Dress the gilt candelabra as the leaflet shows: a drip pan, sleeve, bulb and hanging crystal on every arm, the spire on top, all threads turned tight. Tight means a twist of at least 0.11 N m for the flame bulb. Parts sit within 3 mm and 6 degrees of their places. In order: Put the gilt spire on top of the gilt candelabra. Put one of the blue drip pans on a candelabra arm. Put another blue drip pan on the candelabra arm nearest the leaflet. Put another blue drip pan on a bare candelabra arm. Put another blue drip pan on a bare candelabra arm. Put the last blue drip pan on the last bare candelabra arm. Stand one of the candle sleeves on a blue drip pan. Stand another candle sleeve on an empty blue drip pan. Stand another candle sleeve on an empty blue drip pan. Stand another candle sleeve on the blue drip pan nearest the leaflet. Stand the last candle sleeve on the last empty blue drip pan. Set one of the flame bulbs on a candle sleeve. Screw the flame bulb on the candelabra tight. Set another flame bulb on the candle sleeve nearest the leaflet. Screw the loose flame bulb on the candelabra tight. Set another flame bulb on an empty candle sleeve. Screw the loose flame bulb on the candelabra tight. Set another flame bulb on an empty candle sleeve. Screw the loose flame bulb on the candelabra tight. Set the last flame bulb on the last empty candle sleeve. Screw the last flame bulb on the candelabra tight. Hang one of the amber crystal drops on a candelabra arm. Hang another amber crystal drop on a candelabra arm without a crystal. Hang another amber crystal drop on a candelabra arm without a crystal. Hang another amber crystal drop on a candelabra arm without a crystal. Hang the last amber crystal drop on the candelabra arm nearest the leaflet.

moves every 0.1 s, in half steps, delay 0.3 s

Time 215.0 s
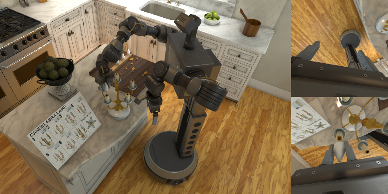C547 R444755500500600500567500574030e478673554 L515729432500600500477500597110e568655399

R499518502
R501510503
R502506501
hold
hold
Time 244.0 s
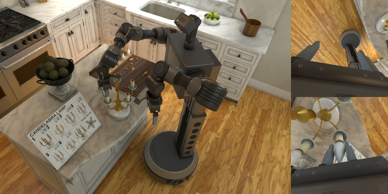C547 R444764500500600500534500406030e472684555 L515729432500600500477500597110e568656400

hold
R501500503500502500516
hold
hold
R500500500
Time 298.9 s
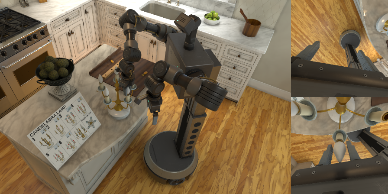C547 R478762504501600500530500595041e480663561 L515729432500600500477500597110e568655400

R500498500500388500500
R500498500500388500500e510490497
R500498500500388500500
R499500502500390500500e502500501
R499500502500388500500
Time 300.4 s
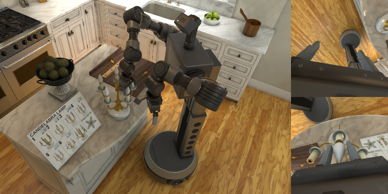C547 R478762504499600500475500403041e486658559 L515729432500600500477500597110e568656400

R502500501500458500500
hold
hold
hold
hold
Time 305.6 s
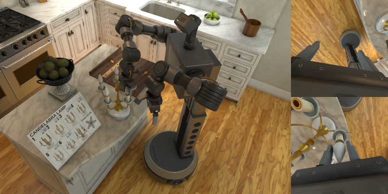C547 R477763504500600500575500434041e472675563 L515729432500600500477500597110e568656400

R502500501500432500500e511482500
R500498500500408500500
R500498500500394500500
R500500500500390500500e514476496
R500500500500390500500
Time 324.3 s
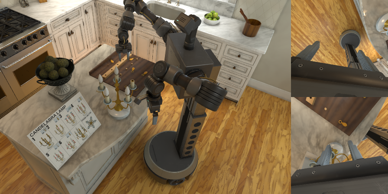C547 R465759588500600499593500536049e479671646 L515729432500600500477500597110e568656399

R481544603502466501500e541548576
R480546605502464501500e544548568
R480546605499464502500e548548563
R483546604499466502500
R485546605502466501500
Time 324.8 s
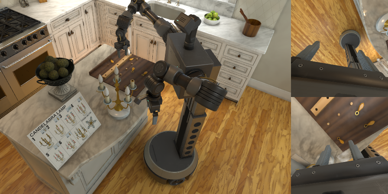C547 R459772619501600499575500566052e489685667 L515729432500600500477500597110e568656399

R485546605502466501500
R485546603501468503500
R489546604501468503500
R493546606502466501500
R497544605502466501500
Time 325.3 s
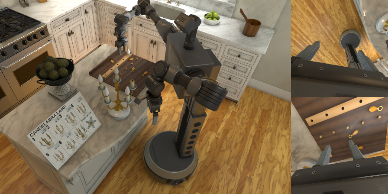C547 R456783644501600499554500584052e501699680 L515729432500600500477500597110e568656399

R503546607502468501500
R506544606501468503503e537542521
R511542603501468503500e535540521
R520542602501468503500e533532516
R524538595501470503500e531524513
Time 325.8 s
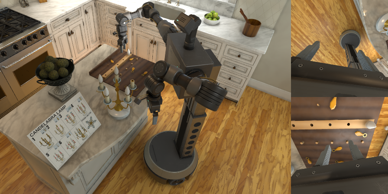C547 R456797674501600499523500597054e511709686 L515729432500600500477500597110e568656400

R526532583502474501500
R524526565502480501500
R523520550502484501500
R514512532501488503500
R510506520
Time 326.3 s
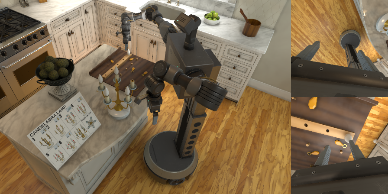C547 R463806696501600500500500600055e519715689 L515729432500600500477500597110e568656400

R505502510500498500500
hold
hold
hold
hold
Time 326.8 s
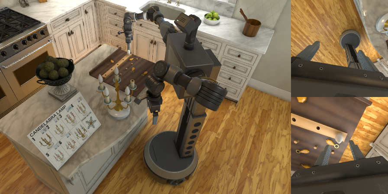C547 R465808700500600500496500600055e521717690 L515729432500600500477500597110e568656400

hold
R501500498
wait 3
R500506500
R500516500
R500530500
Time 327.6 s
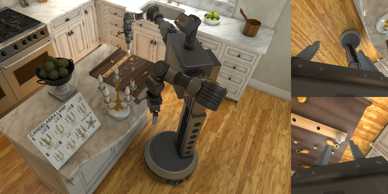C547 R465808700500600500496500600055e521717690 L515729432500600500477500597110e568656400

R500542500500500500494
R498552499
R498556499500498500488e479512493 Le500500500
R501552498e482516492
R503544499e486516491
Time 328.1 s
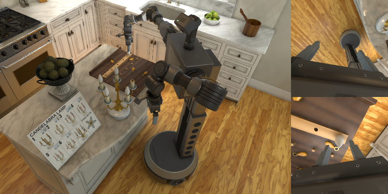C547 R465818700500600500496500600044e517717689 L515729432500600500477500597110e568656400

R500528500
R500518500
hold
R500502500499500502497
hold
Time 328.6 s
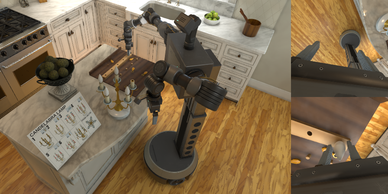C547 R465827699501600500495500600043e513720687 L515729432500600500477500597110e568656400

hold
R502498501500500500485
hold
hold
hold
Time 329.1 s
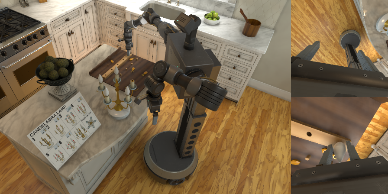C547 R465827700500600500495500600030e513720687 L515729432500600500477500597110e568656400

hold
R500496500
R500492500
R501484498
R501476498
R499466497
R497460490498498499500
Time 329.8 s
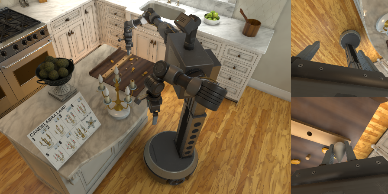C547 R465825699500600500495500600030e514720688 L515729432500600500477500597110e568656400

R488458473495492502500
R480460455492488504500
R462466438492486504500
R447472427490486503500
R436476416490484503500
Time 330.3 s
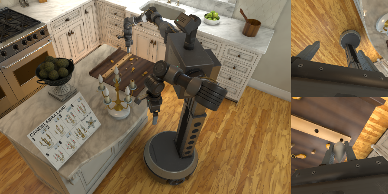C547 R463816696498600498491502600030e518718689 L515729432500600500477500597110e568656400

R432476411492484504500
R432474404492484506500
R437470400490482505500
R444468398490480505500e449484471
R448466395490480505500
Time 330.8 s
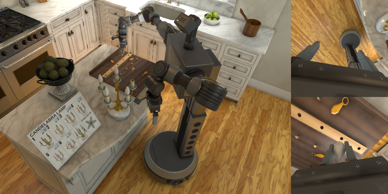C547 R446808672495599489476510597030e506716684 L514729432500600500477500597110e568656400

R451464392492480506500
R455462393492480506500
R459460393492478506500
R462458391490476505500
R468456391492476506500e455480459
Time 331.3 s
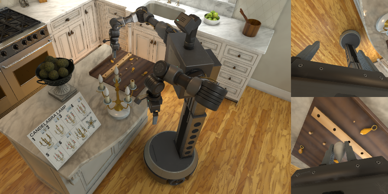C547 R433799645494598480458516589030e493713676 L515729432500600500477500597110e568655399

R472456391492476506500e456476457
R477454390492476504500e455478453
R481452390492474504500e458476451
R487452392494472506500
R491450391494472506500
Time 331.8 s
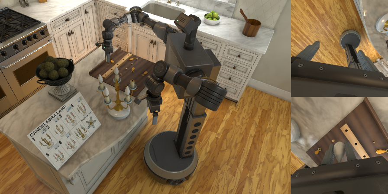C547 R424788615495596471439520577030e480707664 L515729432500600500477500597110e568655400

R498448389496472505500
R506448392496470505500
R512448394496468505500
R518446394496468505500
R527446397498466506500
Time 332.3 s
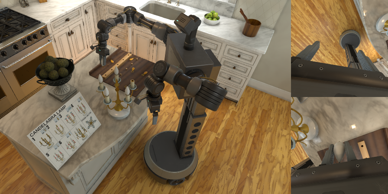C547 R423776589498594467422519560030e470701650 L515729432500600500477500597110e568656400

R535448400500464506500
R544450403502464507500e484456437
R553452408502462507500
R561454417504460508500
R568458426506460508500
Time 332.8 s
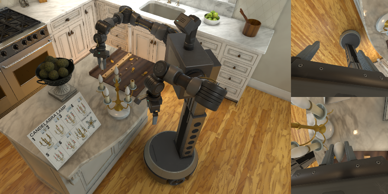C547 R430761559504594466405514529030e464692633 L515729432500600500477500597110e568656400

R573466436508462507500
R579470445510462508500e508442439
R583478457512460508500e513438443
R586484466512462508500e514450448
R588490478514462509500
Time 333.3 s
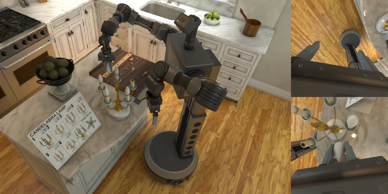C547 R446751542508596473400507498030e464679617 L515729432500600500477500597110e568656400

R587496488514464509500
R584504497516466508500
R576508505516468508500
R565510508514474507500
R552510510513480506500
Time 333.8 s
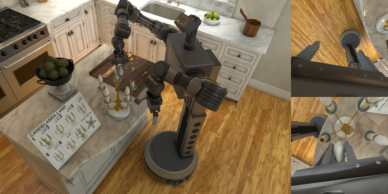C547 R469749535506599487407501465030e467669604 L515729432500600500477500597110e568656400

R535508508509486505500
R521506507506490502500
R509502503
hold
R499500502
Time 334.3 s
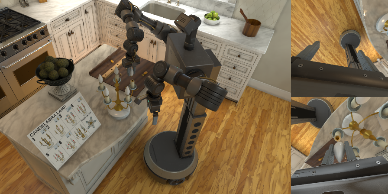C547 R483751537500600499415500447030e469665596 L515729432500600500477500597110e568656400

hold
hold
hold
R500504500
R501510498
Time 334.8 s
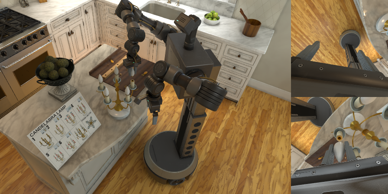C547 R484751537501600500416501446030e469665596 L515729432500600500477500597110e568656400

R503518499
R502526501
R502530501
R500532500
R500524500
R500518500
